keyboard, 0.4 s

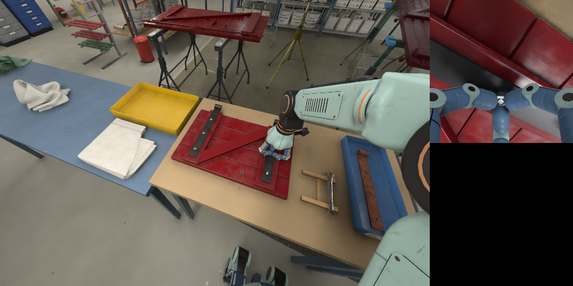R 227 529 327, 0 100 -1, -33 -1 -94, 7, tips 0 -13 132, 11 6 132, -8 4 132. Base. Camera 582, 0 81 58, 100 0 0

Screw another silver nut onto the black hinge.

> d1 f1 w2 e43 l1 x7
